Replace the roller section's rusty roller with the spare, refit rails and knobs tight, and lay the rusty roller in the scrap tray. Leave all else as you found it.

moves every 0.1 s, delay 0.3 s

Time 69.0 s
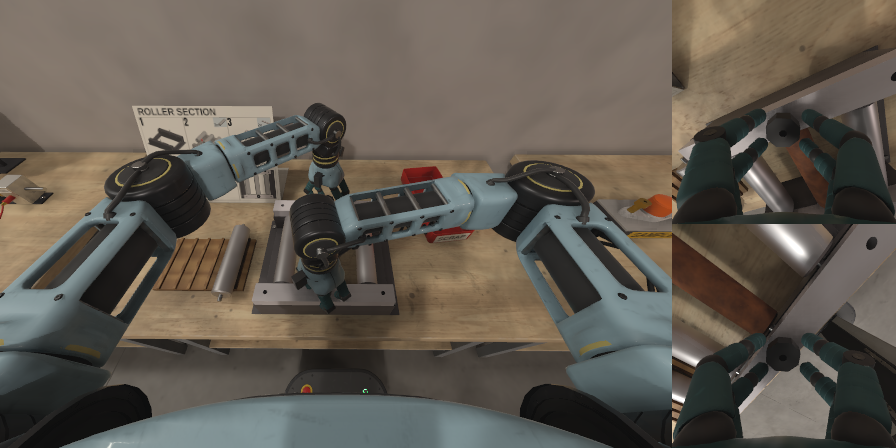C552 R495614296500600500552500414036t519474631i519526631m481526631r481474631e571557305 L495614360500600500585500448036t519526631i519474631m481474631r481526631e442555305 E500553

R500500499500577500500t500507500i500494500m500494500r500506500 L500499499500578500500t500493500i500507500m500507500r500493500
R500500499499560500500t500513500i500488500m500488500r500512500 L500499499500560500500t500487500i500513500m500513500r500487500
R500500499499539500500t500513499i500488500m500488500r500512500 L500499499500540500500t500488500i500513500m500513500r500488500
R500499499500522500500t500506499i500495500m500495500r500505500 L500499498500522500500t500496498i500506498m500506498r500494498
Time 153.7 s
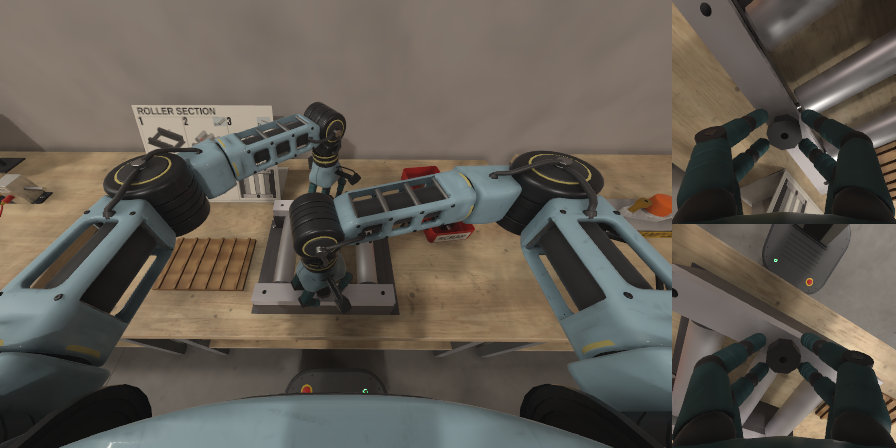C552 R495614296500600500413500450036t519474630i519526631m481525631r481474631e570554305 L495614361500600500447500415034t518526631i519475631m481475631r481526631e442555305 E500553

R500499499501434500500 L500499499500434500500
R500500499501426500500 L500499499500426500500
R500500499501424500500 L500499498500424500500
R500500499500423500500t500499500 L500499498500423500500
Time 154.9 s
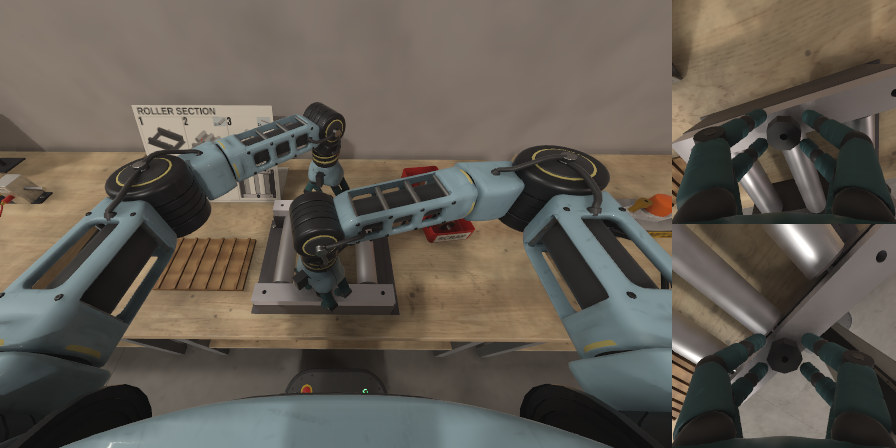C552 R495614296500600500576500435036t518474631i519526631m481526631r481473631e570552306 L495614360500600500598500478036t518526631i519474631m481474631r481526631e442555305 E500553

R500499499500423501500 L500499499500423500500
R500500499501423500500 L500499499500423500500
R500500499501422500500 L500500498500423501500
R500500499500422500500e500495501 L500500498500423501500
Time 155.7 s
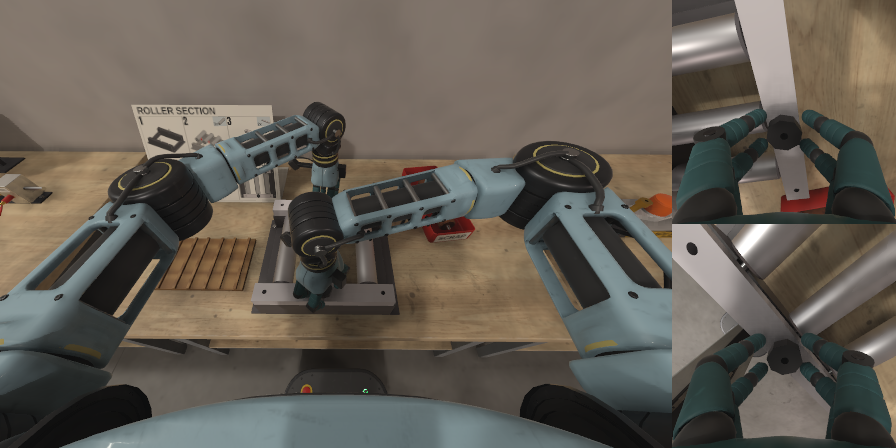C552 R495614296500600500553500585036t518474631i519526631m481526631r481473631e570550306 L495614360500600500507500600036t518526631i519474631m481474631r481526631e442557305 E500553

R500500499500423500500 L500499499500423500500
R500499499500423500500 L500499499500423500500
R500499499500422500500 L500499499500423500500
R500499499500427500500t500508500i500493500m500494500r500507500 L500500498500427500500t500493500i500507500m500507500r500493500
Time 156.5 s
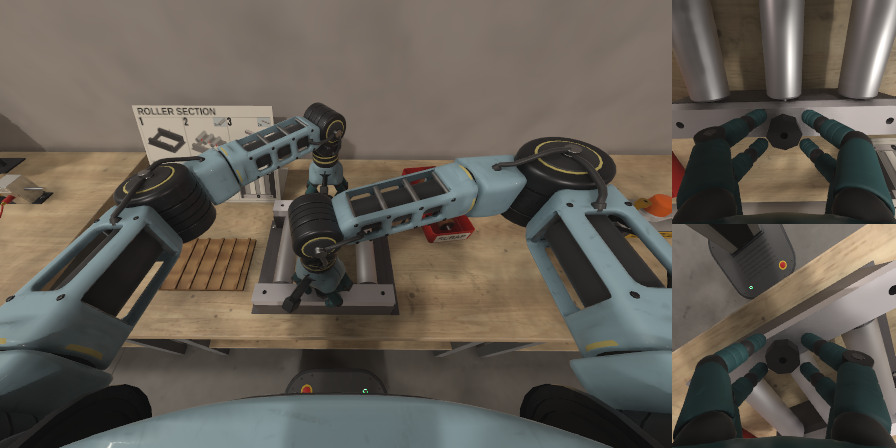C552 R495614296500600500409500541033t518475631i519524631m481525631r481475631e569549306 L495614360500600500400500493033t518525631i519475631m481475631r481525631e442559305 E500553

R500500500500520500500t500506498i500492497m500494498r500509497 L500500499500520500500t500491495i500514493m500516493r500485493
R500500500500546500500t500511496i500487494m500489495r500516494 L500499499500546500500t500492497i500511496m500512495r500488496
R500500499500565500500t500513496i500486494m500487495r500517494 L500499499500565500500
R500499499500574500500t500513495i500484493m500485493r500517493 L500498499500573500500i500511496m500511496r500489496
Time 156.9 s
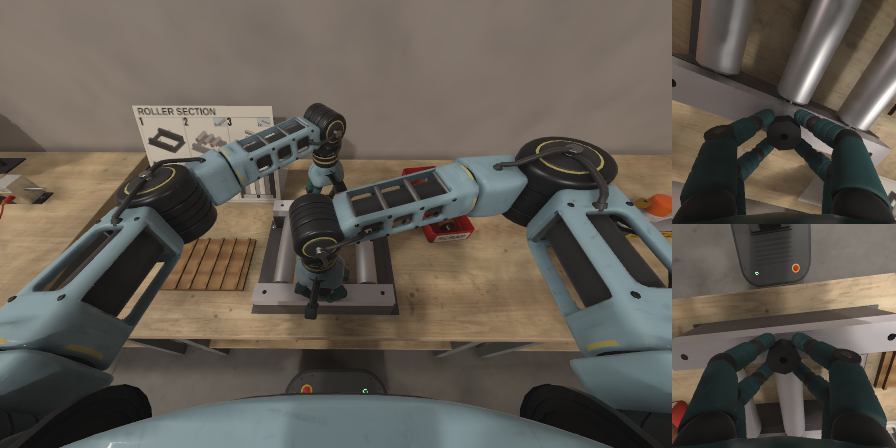C552 R495614296500600500400500510017t519483632i519516632m481517631r481481632e570549306 L495614361500600500408500462018t518518631i519483631m481482631r481518631e442559305 E500553

R500499499500576500500t499513495i500483493m500483493r500518493 L500498499500576500500t500492497i500513495m500513495r500487495
R500499499500577500500i500482492m500482492r500519492e501500500 L500498499500577500500t500491497i500515494m500515494r500485494
R500499499500577500500 L500498499500578500500t500490496i500516493m500516493r500484493
R500499499500578500500r500518492 L500498498500578500500
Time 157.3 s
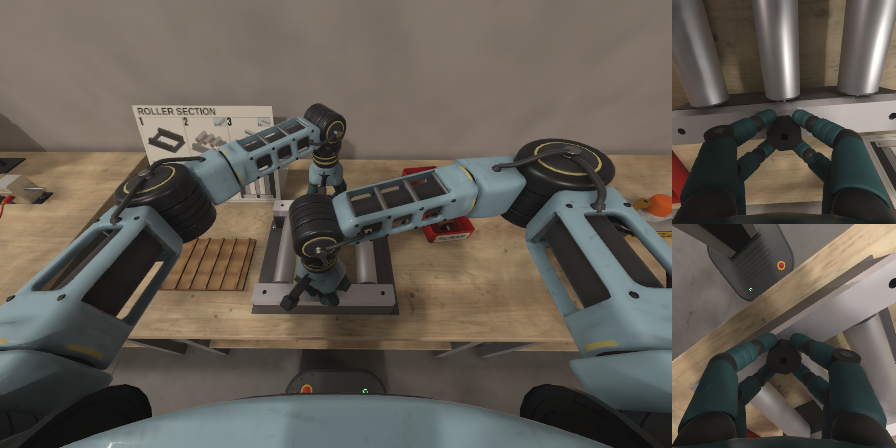C552 R495614296500600500423500563013t519485631i519514631m481516631r481484631e570550306 L495614360500600500402500519015t519516630i519485630m481484630r481516630e442558305 E500553

R500499499500578500500 L500498498500577500500
R500499499500578500500 L500498498500577500500
R500499499500577500500 L500498499500577500500
R500499499500577500500 L500498499500578499500
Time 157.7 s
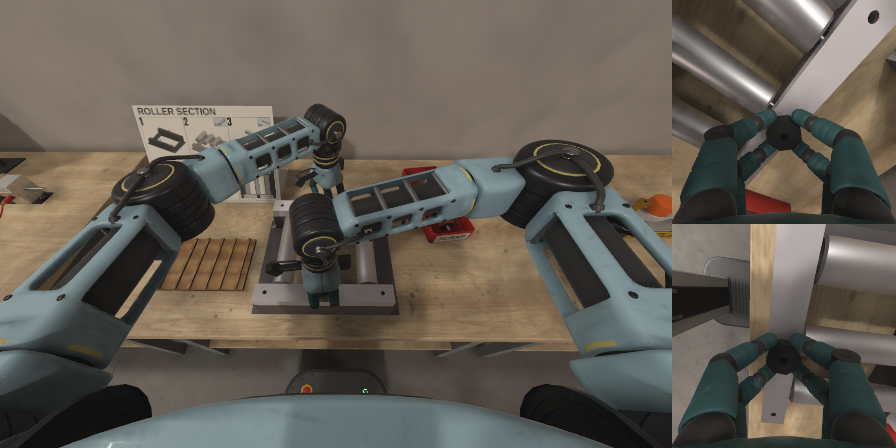C552 R495614296500600500497500600012t519486631i519514631m481516631r481484631e570550306 L495615360500600500450500587014t519515630i519485630m481485630r481515630e442558305 E500553

R500499499500577500500e500500500 L500498499500578499500
R499499498500578500500 L500498499500578499500
R499499498500578500500 L500498499500577500500
R499499498500578500500 L500498499501577500500
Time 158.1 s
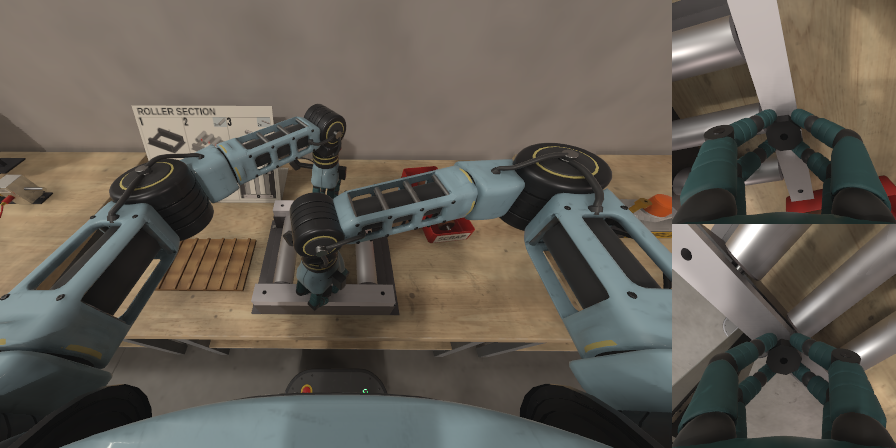C552 R495614296500600499574501568012t519486631i519514631m481516631r481484631e570551305 L495615360500600500533500594014t520515630i519485630m481485630r481515630e442557305 E500553

R499499498500577500500 L500498499501577500500
R499499498500577500500 L500498499500578499500
R499499499500577500500 L500498499500578499500
R499499499500577500500 L500498499500578499500
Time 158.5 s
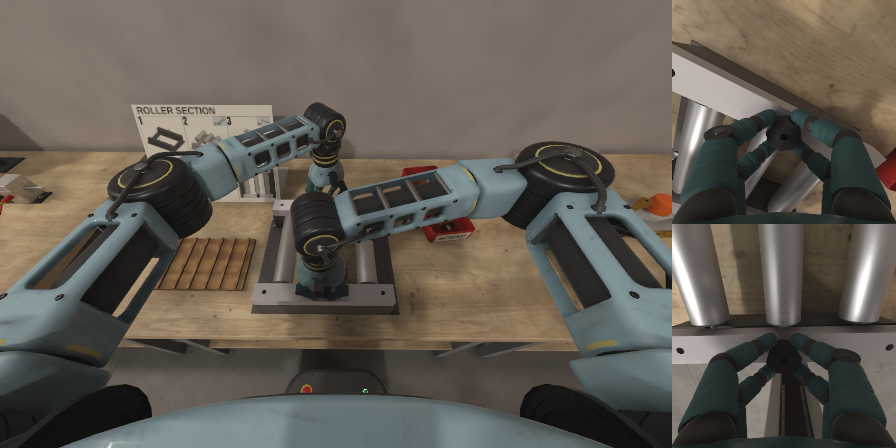C552 R495614296499600500599501488012t519486631i519514631m481516631r481485631e570550305 L495614360500600500593500537014t520515629i519485630m481485630r481515630e442556305 E500553

R499499499500577500500 L500498499500577500500
R499499499500578500500 L500498499500577500500
R499499499500578500500 L500498499500577500500
R499499499500578500500 L500498498500578500500
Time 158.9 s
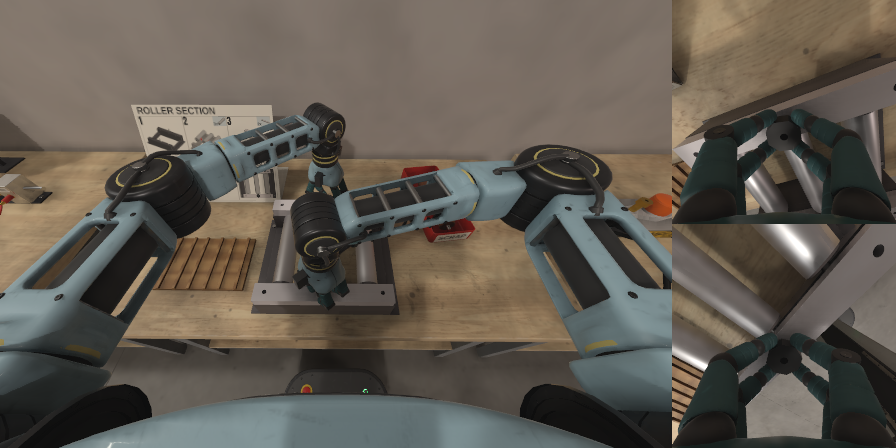C552 R495614296499600500556500417012t519486631i519514631m481516631r481485631e570552305 L495614360500600500588500453014t520515629i519485630m481485630r481515630e442556305 E500553

R499499499500577500500e499502500 L500498498500578500500
R499499499500573500500t499508497i500487494m500486494r500512495 L500498498500574500500t499492497i500515494m500515494r500486494
R499499499500558500500t500502499i500496499m500496499r500504499 L500498498499558500500t499497499i500509497m500508497r500492497
R499499499500540500500t500499500i500501500m500501500r500499500 L500498498499540500500t499505501i500497500m500497500r500503500
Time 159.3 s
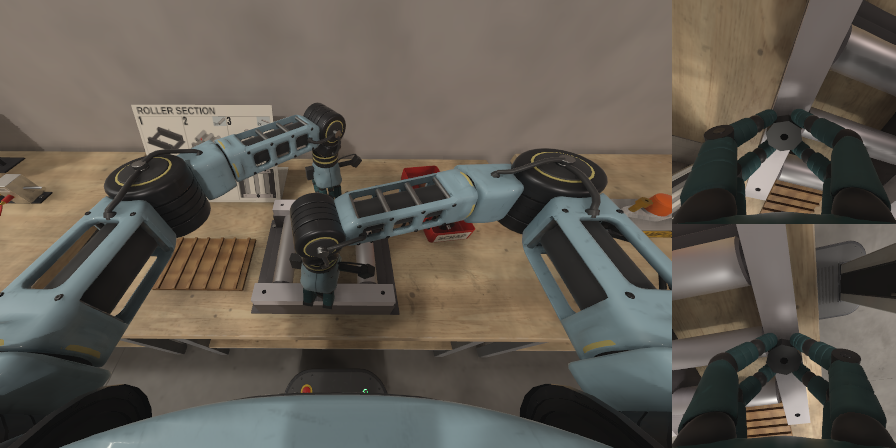C552 R495614296500600500473500404012t519486631i519514631m481516631r481485631e570553305 L495614360500600500523500403014t520515629i519485630m481485630r481515630e442555305 E500553

R499499499500522500500t500497500i500503500m500503500r500497500 L500498498500522500500t499510501i500490501m500490501r500510501
Rt500495500i500506500m500505500r500495500 L500498498500510500500t499510501i500489501m500489501r500511501
Rt499490500i500511500m500511500r500490500 Lt500508501i500491501m500490501r500510501
Rt499490500i500512500m500508500r500489500 Lt500503500i500496500m500496500r500504500
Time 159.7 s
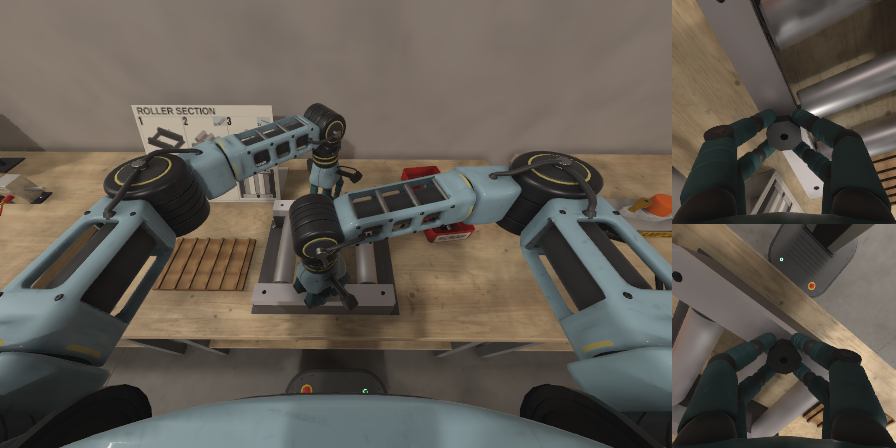C552 R495614296500600500416500446016t519484631i519516631m481517631r481483631e570554305 L495614360500600500452500412019t519518630i519483630m481483630r481517630e442555305 E500553

Rt500495500i500506500m500504500r500494500 Li500499500r500501500
Rt500499500r500499500 L500500499m500501500
R500500499500485500500i500499500 L500500499500485500500
R500500499500462500500 L500500499500462500500
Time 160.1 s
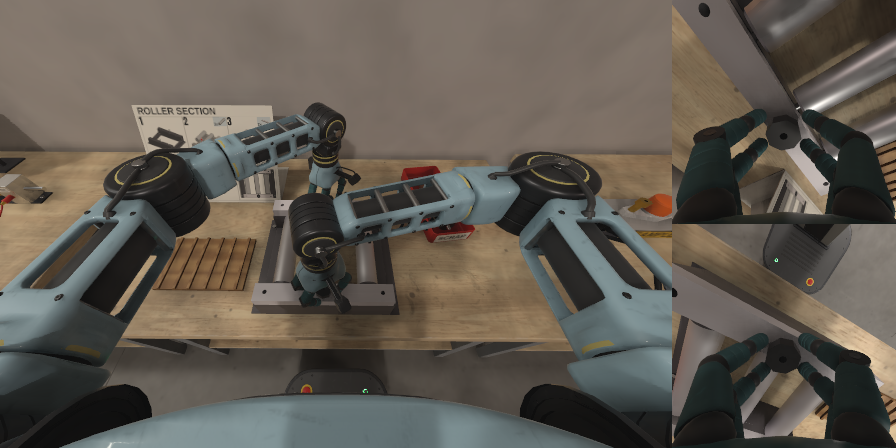C552 R495614296500600500413500450034t519475631i519525631m481526631r481475631e570554305 L495614360500600500447500415037t519527631i519474631m481473631r481527631e442555305 E500553

R500500499500441500500 L500499499500441500500
R500499499500429500500 L500499498500429500500
R500499499500425500500 L500499498500425500500
R500499499500423500500 L499499498500423500500
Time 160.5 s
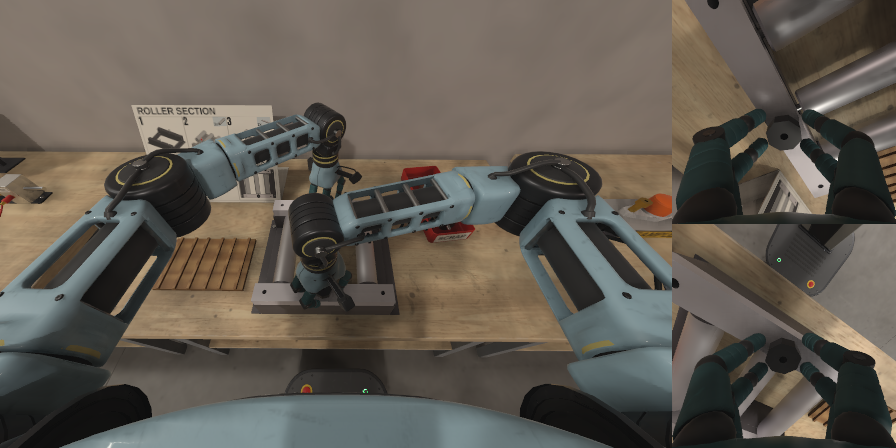C552 R495614296500600500421500438037t519474631i519527631m481526631r481473631e570554305 L495614360500600500460500409037t519526631i519474631m481474631r481527631e442555305 E500553

R500499499500423500500 L499499499501423500500
R500500499500423501500 L500499499501423501500
R500500499500423501500 L500500499500423501500
R500500499500423501500 L500500498500423500500
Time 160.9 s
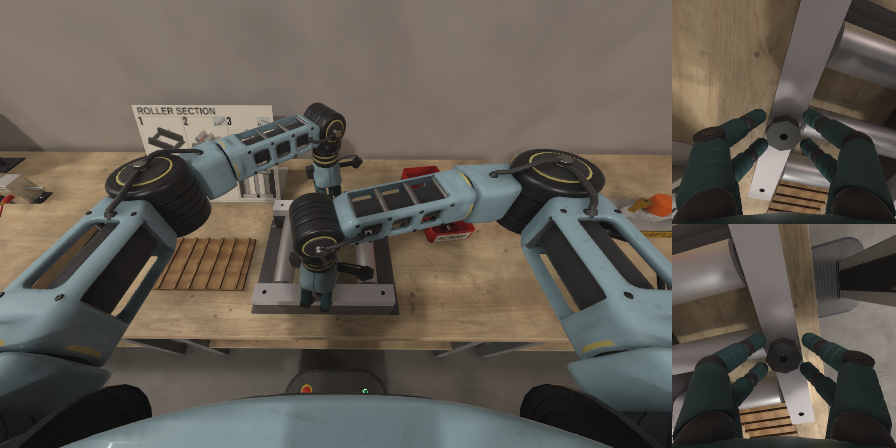C552 R495614296500600500489500401036t519474631i519526631m481526631r481474631e570553305 L495614360500600499538499407037t518526631i519474631m481474631r481527631e442555305 E500553

R500499499501423500500 L500499498500422500500
R500499499501423500500 L500499498501422500500e501507500
R500499499501422500500 L499499499500422500500
R500500499500422500500 L500500499500423500500
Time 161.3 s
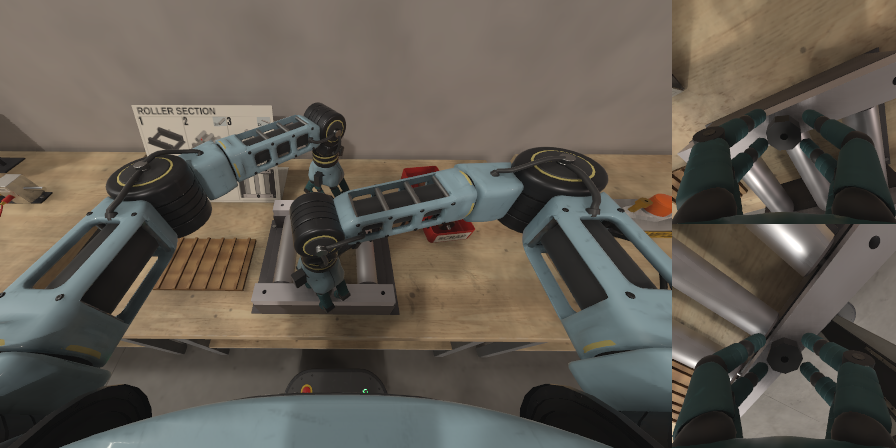C552 R495614296500600499576500435036t519474631i519526631m481526631r481474631e570552306 L495614360500600500598500478037t518526631i519474631m481474631r481527631e442555305 E500553

R500500499500422500500 L500500499500423500500
R500500499500423500500 L500500498500423501500
R501499499500423501500e500495500 L500499498500423501500
R501499499500423500500 L500499499500423501500
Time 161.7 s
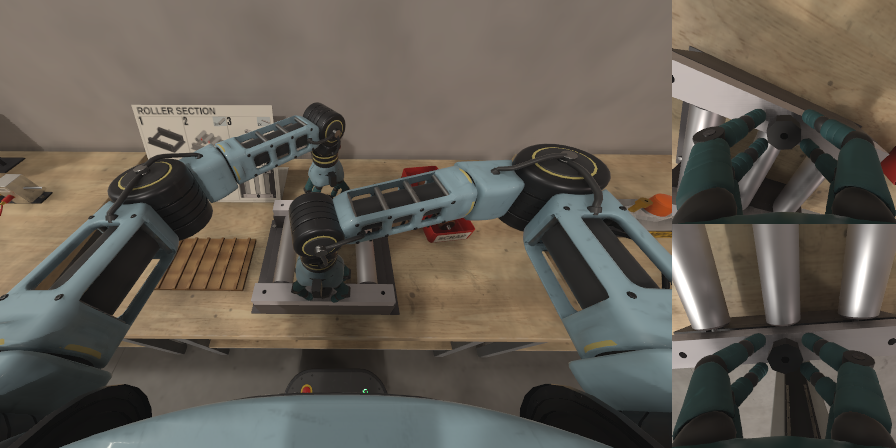C552 R495614296500600500600500504036t519474631i519526631m481526631r481474631e570551306 L495614360500600500586500551037t518526631i519474631m481474631r481527631e442557305 E500553

R500499499500423500500 L500499499500423500500
R500500499500423500500 L500499499500422500500
R500500499500423500500 L500499498500422500500
R500500499500423500500 L500499498500422500500
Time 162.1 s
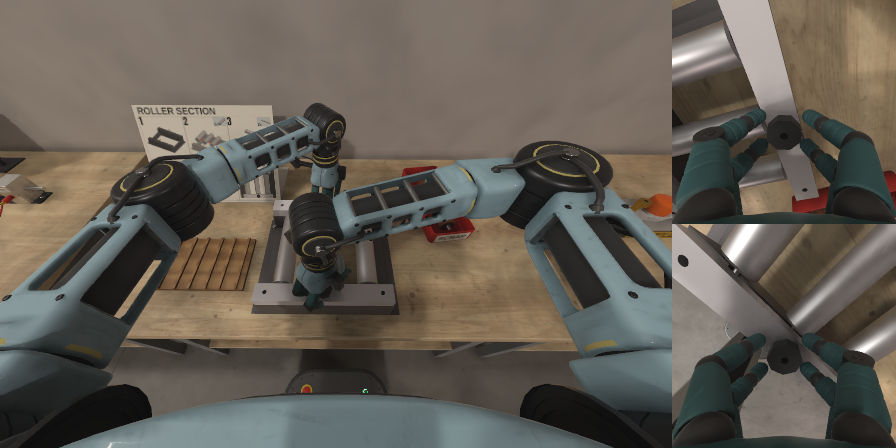C552 R495614296500600500562500578036t519474631i519526631m481526631r481474631e570550306 L495614360500600500518500598037t518526631i519474631m481474631r481527631e442558305 E500553

R500499499500422500500 L500500498500423500500
R500499499500422500500 L500500499500423500500
R500499499500422500500 L499500499500423500500
R500500499500423500500t500501500i500499500m500499500r500501500 L500499499500423500500i500501500m500502500
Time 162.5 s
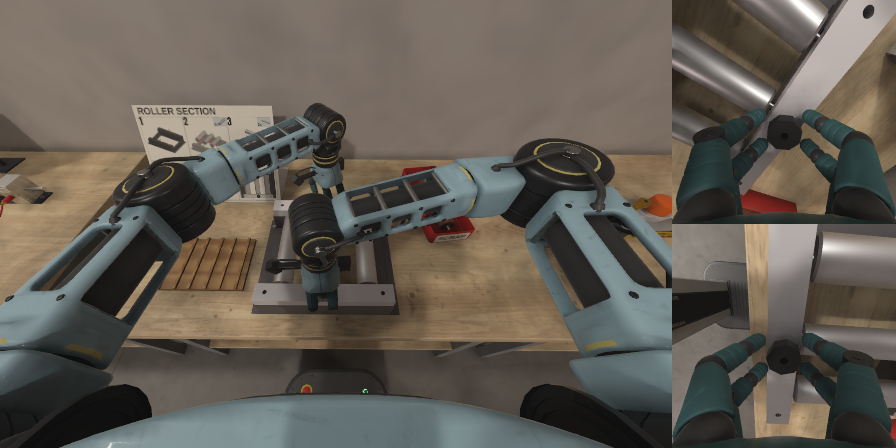C552 R495614296501600500482500598036t519474631i519526631m481526631r481474631e569549306 L495614360500600500437500577037t518526631i519474631m481474631r481527631e442558305 E500553

R500500499500435500500t500512500i500488500m500488500r500512500 L500499499500435500500t500489500i500512500m500512500r500489500
R500500499500454500500 L500499498500454500500m500512500
R500500499500473500500t500511500i500488500m500488500r500512500 L500499498500473500500t500489500i500512500m500511500r500489500
R500499499500485500500t500502499i500495498m500496498r500505498 L500499498500485500500t500496500i500505500r500495500
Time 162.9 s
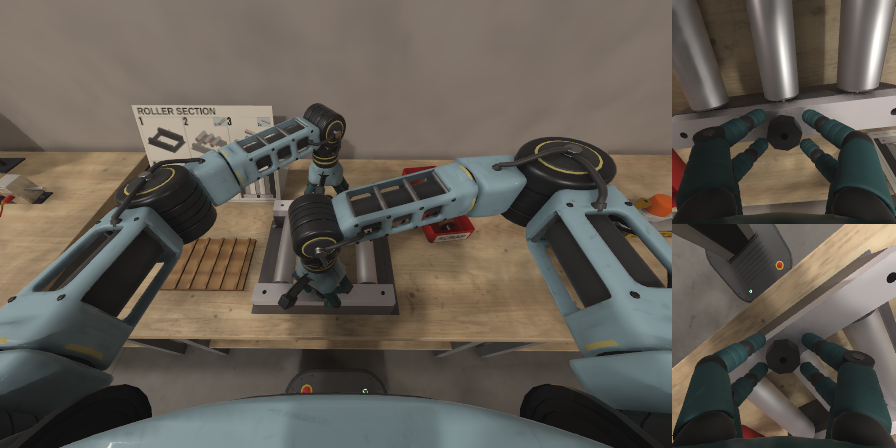C552 R495614296500600500413500550036t519474631i519526631m481526631r481474631e569549306 L495614360500600500400500503037t518526631i519474631m481474631r481527631e442559305 E500553

R500500499500506500500t500506496i500489495m500490495r500513494 L499499499500505500500t500498499i500504498m500506498r500497499
R500500499500533500500t500511494i500483491m500483491r500519490 L499500499500531500500t500493497i500511495m500513494r500489496
R500499499500557500500 L500500499500553500500t500489495i500518491m500520490r500482492
R500499499500570500500t500509497m500485494r500517493 L499499498500566500500t500489495i500519491m500520490r500481491
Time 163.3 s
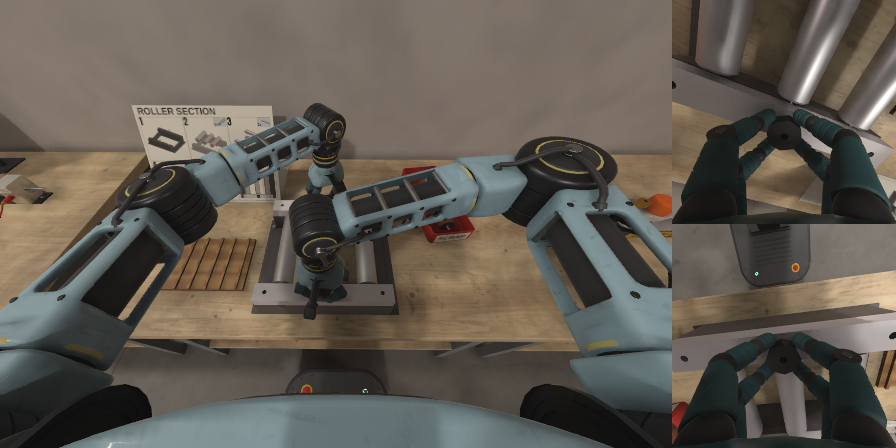C552 R495614296500600500401500510017t519484632i519517632m481517632r481482632e569549306 L495614360500600500408500462016t519517631i519484632m481483632r481517631e442560305 E500553

R500498499500575500500 L499499498500571500500i500518492m500518492r500482492
R500498499500576500500e501500500 L499499499500572500500m500518492
R500498499500576500500 L499499499500573500500
R500499499500576500500 L500499499500573500500
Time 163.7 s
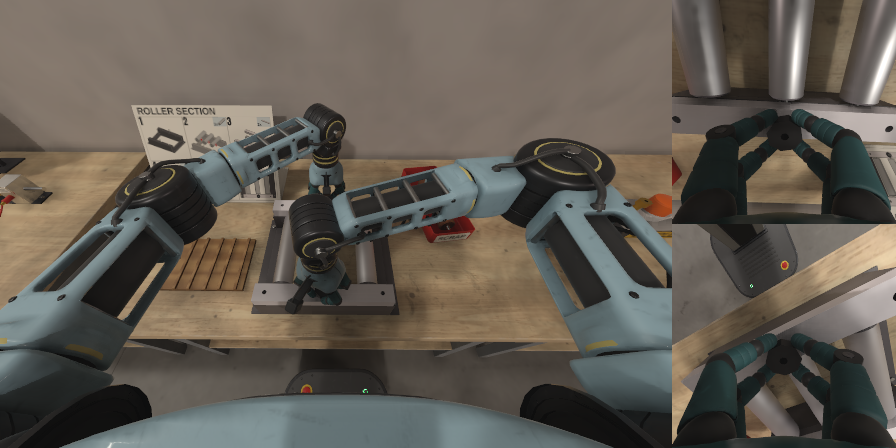C552 R495614296500600500416500554013t519485629i519515630m481515630r481484630e569549305 L495614360500600500400500505013t519515630i519486630m481486631r481516630e442559304 E500553

R500499499500576500500 L500499499500573500500
R500499499500577500500 L500498499500573500500
R499498499500577500500 L500498499500573500500
R499498499500577500500e500499501 L500499499500573499500
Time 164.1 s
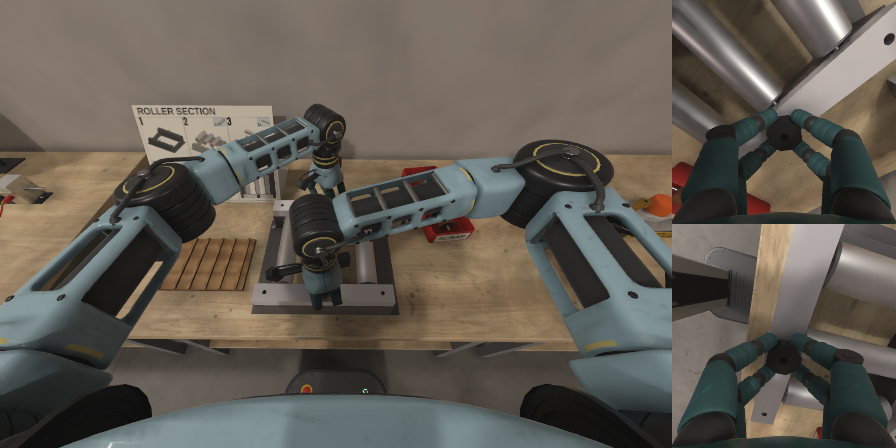C552 R495615296500600500485500599013t519486630i519515630m481515630r481484630e570550306 L495615360500600500435500576013t519515630i519486630m481486631r481516630e442558305 E500553

R499498499500576500500 L500499499501573499500
R499499499500576500500 L500499499501573499500
R499499499500576500500 L500498499501573500500
R499498499500577500500 L500498499500572500500
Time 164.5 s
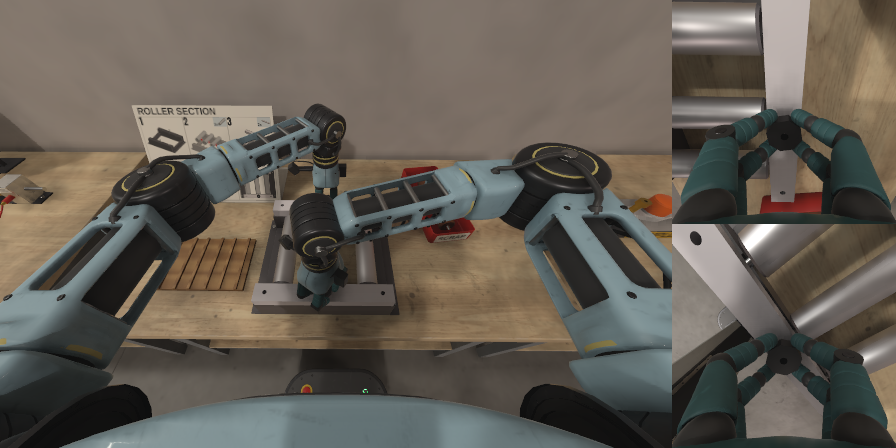C552 R495615296500600499564500577013t519486630i519515630m481515630r481484630e570551306 L495615360500600499510501600013t519515630i519485630m481486631r481516630e442558305 E500553

R499498499500577500500 L500499499500572500500
R499498499500576500500 L500499499500572500500
R499498499501562500500 L500499499500559499500
R499498499501539500500t499507497m501484493 L500498499500537499500
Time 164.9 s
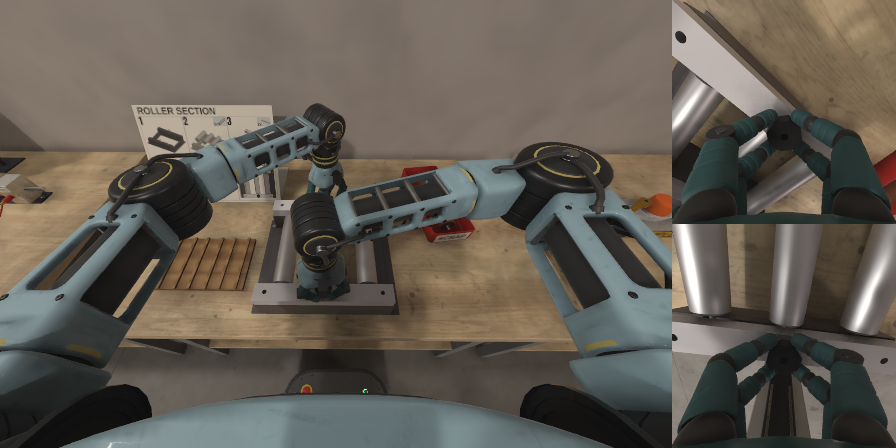C552 R495614296500600499600500492013t519486630i519515630m481515630r481484630e570551305 L495614360500600500584500554013t519515630i519486630m481486631r481516630e442557305 E500553

hold
R499498499500506500500 L500498498500506500500
hold
hold
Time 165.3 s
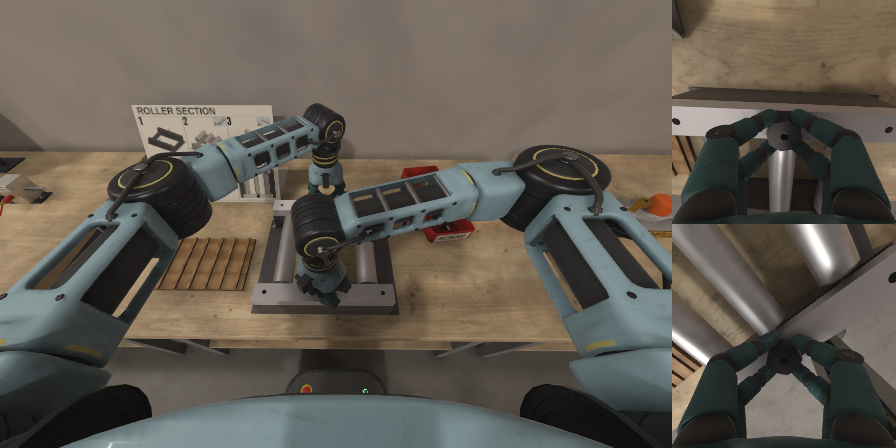C552 R495614296499600500577500437013t519486630i519515630m481515630r481484630e570552305 L495614360500600500600500499013t519515630i519486630m481486631r481516630e442556305 E500553

R499498499500512500500t499510495i501479490m501479490r501521490 L501499498500512500500t499488495i501522489m501523488r501478489
R499498499500524500500t499519490i501467480m501467480r501533480 L500499498500525500500t499479490i501534479m501535478r501466479
R499498499500534500500t500524487i500462473m500461473r500539473 L500498498500534500500t499474486i501540472m501540471r501460472
R499498498500538500500i500462473 L500498498500538499500m501540471
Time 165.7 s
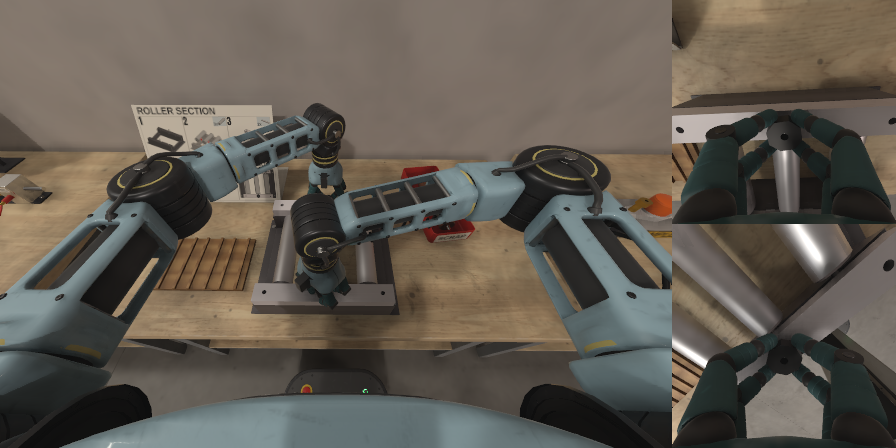C553 R495614296500600500574500432013t519486630i519515630m481516630r481484630e570552305 L495614360500600500600500494013t519515630i519486630m481486631r481516630e442556305 E500553

R499498498500539500500t499522488r501539472 L500498498500539499500m501540470r501461472
R499498499501539500500 L500498498500540499500t499476486i501539472m501539471
R499498499501539500500 L500498498500540500500t498477487i501538473m501538472r501462473
R499498499500540500500 L500498498500540500500
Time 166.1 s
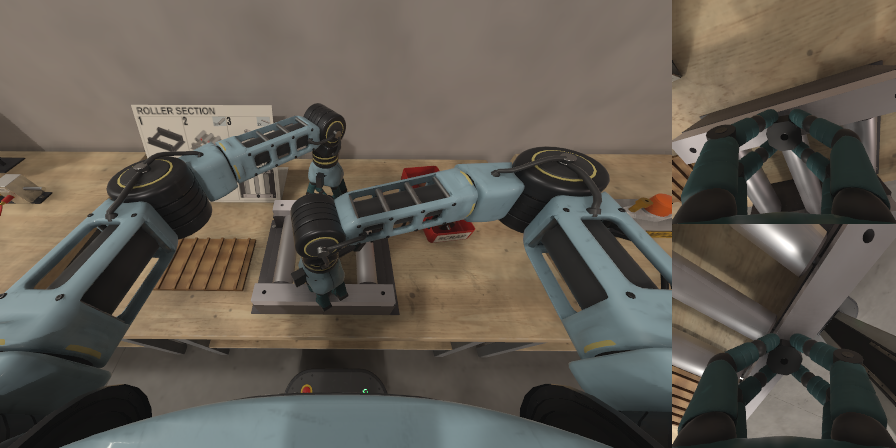C553 R495614296500600500550500413009t520488628i519514629m481514630r481485630e570552305 L495614360500600500593500464010t520513629i519486630m481487630r481515630e442556305 E500553

R499498499500540500500 L500498498500540500500
R498498499500539500500 L500498498500539500500
R498498499500532499500 L500498498500532500500
R499498499500525500500 L501498498500524500500i501539473m501536474r501462474
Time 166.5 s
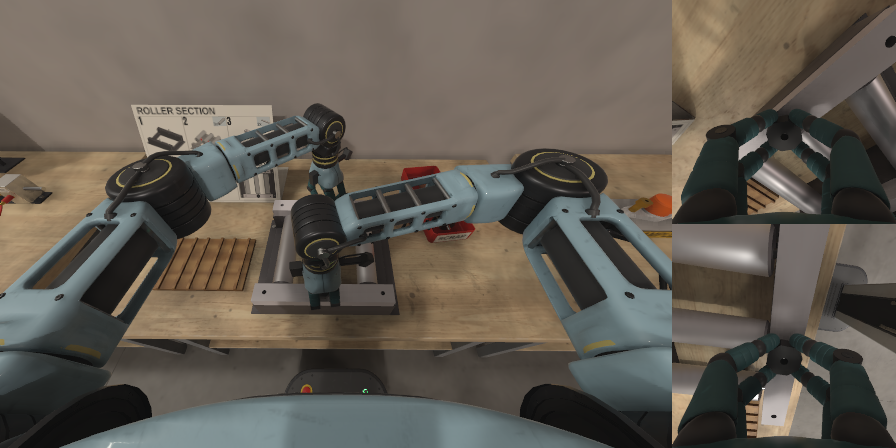C553 R495615296499600500509500400009t519488629i519513629m481514630r481485630e570553305 L495614360500600500569500428010t520513629i519486630m481487630r481515630e442556305 E500553

R499498499500519500500i501463474m501462473r501537473e498498500 L501498498500518500500i501539472m501534475r501464475
R500499498500496500500 L500499498500496500500t497479488i500538474r500464476
hold
hold
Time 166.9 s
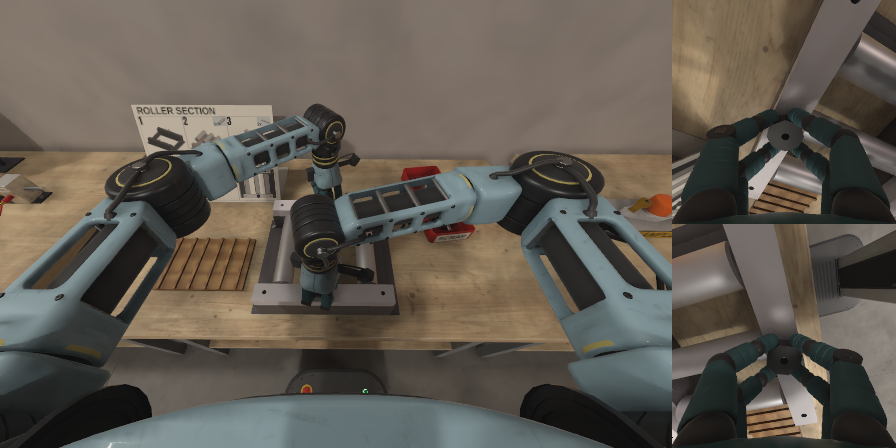C553 R495615296500600500473500404010t519487629i519513629m481514630r481487630e570554305 L495615360500600500539500408009t521511629i519486630m481490629r481513629e442556305 E500553

Lt497477487i500539473m500535474r500464475
R500499499
L500499498500502500500t497478488i500537475m500534476r500465477
L500499498500509500500t497479489i500536476m500533477r500466478
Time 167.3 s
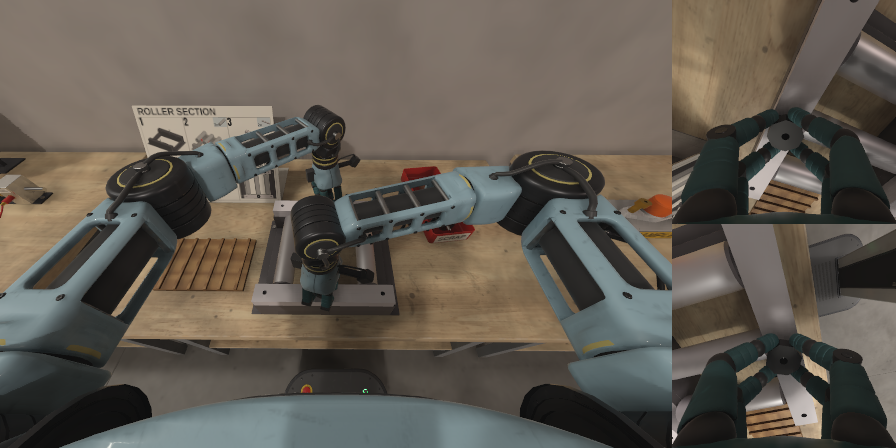C553 R495615296500600500476500403010t519487629i519513629m481513629r481486630e571554305 L495615360500600500541500409009t522511629i519487630m481490629r481513629e442556305 E500553

L500499498500517500500t497480489i500535477m500532478r500467479
L500499498500522500500i500535478
Ri501463474m501463473r501538472 L500499498500525500500t496481490m500530479r500468480
L501499498500527500500t496482491i500534479m500529481r500468481
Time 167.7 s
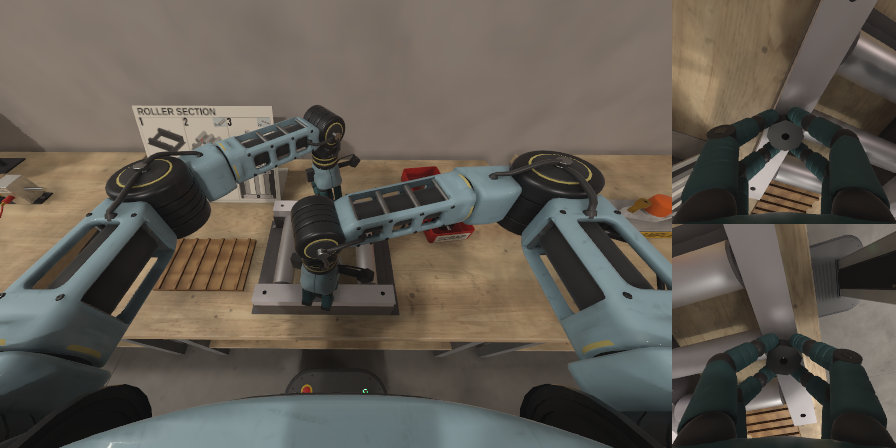C553 R495615296500600500477500403010t519487629i519513629m481513629r481486630e570553305 L495615360500600500538500408008t522511629i519487630m481491629r481513629e442556305 E500553

L500499498500500500500i500533480m500527482r500469482
Lt496483491
hold
hold
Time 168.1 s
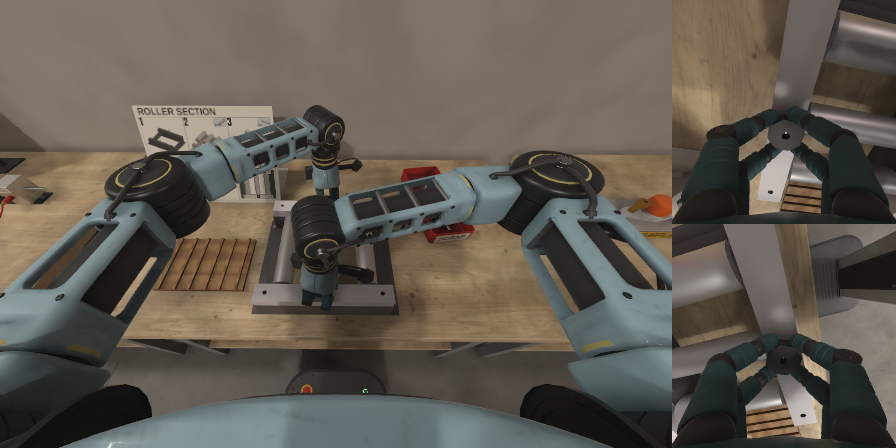C553 R495615296500600500477500403010t519487629i519513630m481513629r481486630e570553305 L495615361500600500515500401008t523510628i519486630m481493629r481513629e441556305 E500553

hold
Rt499521489i501465476m501465475r501537474 Lm500528481
Rt499511496i501481491m501481491r501520491 L500499498t496486493i500529484m500523485r500474486
Rt500499500i500501500m500501500r500499500 L500498498t496499499i500510495m500504496r500492496
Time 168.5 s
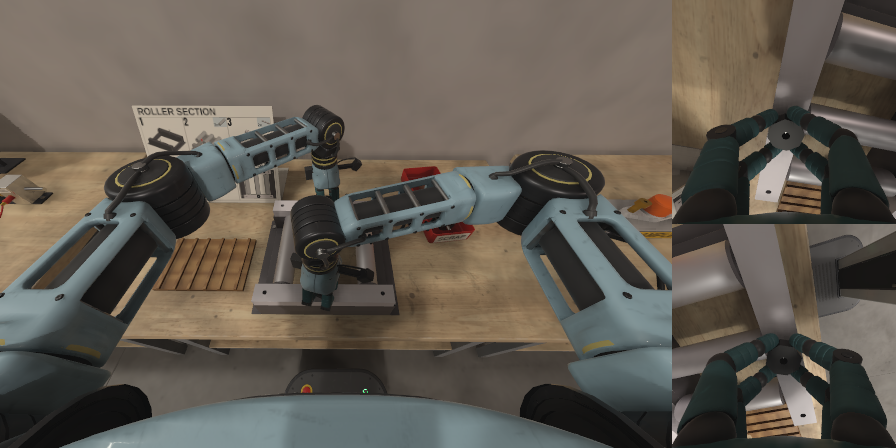C553 R495615296500600500477500403010t519487629i519514630m481513629r481486630e570553305 L494615361500600500521500402008t523510629i519486630m481492629r481513629e441556305 E500553

Rt500498500i500502500m500502500r500498500 Lt497515502i500489500m500483501r500512501
R500497499t500496500i500504500m500504500r500496500 L500496498t497520502i500483500m500478501r500518501
R500490498t499488501i500512500m500512500r500488500 L500487498t497521502i500481501m500475502r500520502
R500479498t499482501i500516500m500517500r500484500 L499474499t498512501i500488501m500485501
R501467499t499486501m500514500r500488500 L499457498500499500500t499503500i500496500m500495500r500505500
R502457499t500495501i500506501m500506501r500494501 L495445495500497500500t499505500i500494500m500494500r500506500
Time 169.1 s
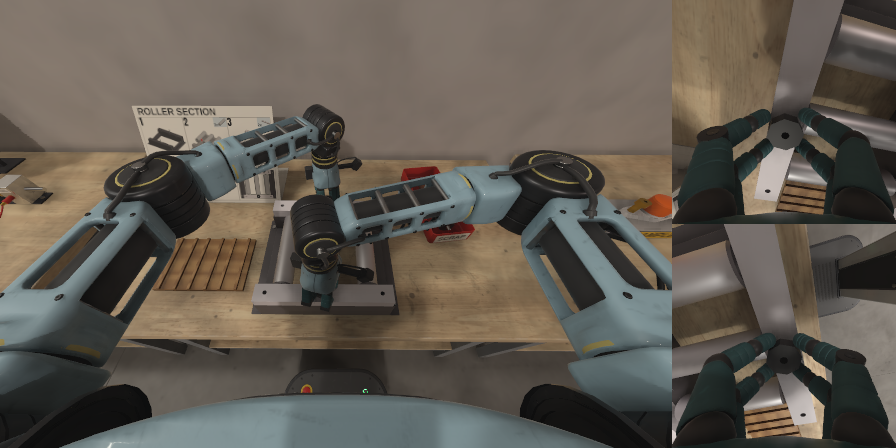C552 R495615296500600500477500403019t520483629i519518630m481517630r481482630e570553305 L495615360500600500521500402035t520526631i519475631m481477630r481524630e441556305 E500553

R510449501t500488501i500513501m500513501r500487501 L483443483500496501500t500516500i500483500m500484500r500516500
R521446504t500481501i500520501m500520501r500480501 L468449469500495501500t500518500i500481500m500482500r500518500
R538455509i500518500r500482500 L453463455499494501500i500486500
R552469513 L443477447499494500500
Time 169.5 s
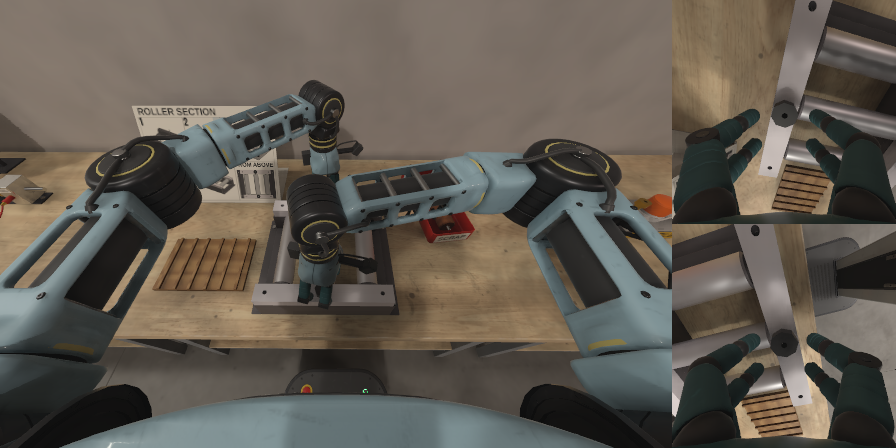C552 R495604296500600500476500403048t519468631i519532631m481532631r481468631e571549305 L494601360500600501523501403054t518536631i519465631m481465631r481535631e440551305 E500553

R563482515 L438488442498494500500
R569489517 L437492440498495500500
R571492517500500499500 L436494439498495501500
R571493517 L436494439498495501500
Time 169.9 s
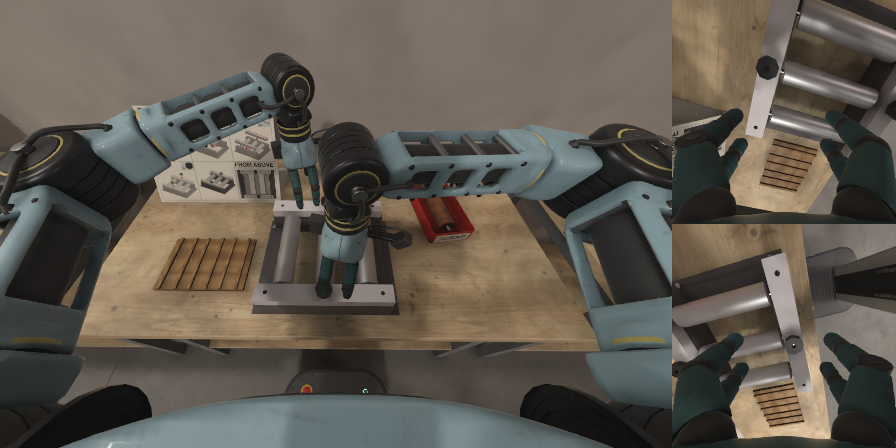C552 R507591300499600500477500403084t519449632i519550631m481550631r481450632e581543303 L480590347500600502529502404086t519552631i519449631m481450631r481551631e422545302 E500553

R569494516 L437494440498495501500
R565494515 L439495442498495501500
R555495512 L449496450498495501500
R542496509 L461497461
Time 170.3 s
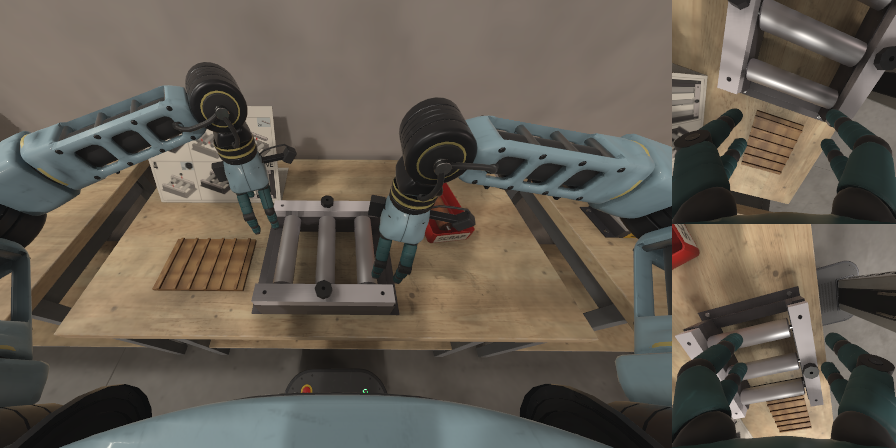C552 R529588306498600500477500403086t519449632i519551631m481551631r481449631e602545293 L459588328500600502534502406087t519552631i519449631m481449631r481551631e398546289 E500553

R528498506 L475498475
R516499504 L485499486
L493500493498499500500
R503500500
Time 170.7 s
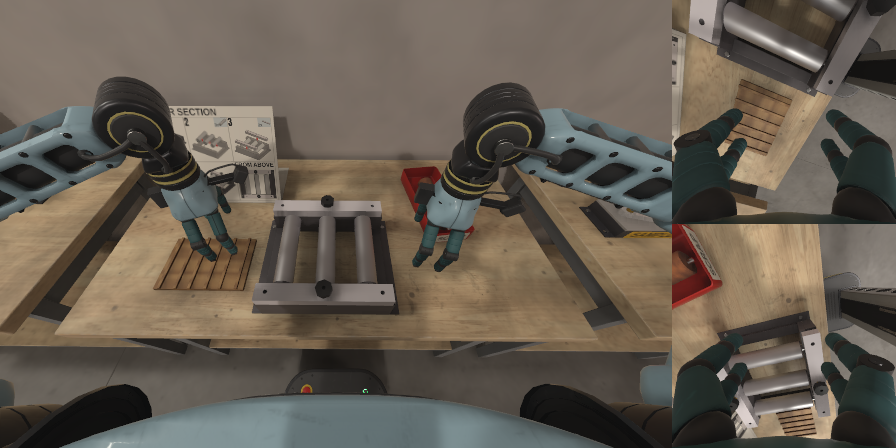C552 R546586310499600500477500403086t519449632i519551631m481551631r481449631e615546281 L444586314500600502538502408087t519552631i519449631m481449631r481551631e383547271 E500553

hold
hold
hold
hold
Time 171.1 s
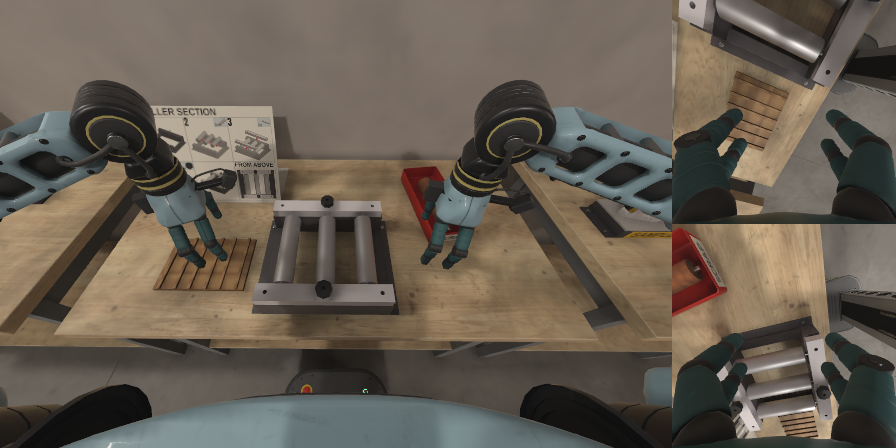C552 R549586311500600500477500403086t519449632i519551631m481551631r481449631e616546278 L441586311500600500539500408087t519552631i519449631m481449631r481551631e381547267 E500553

hold
hold
hold
hold
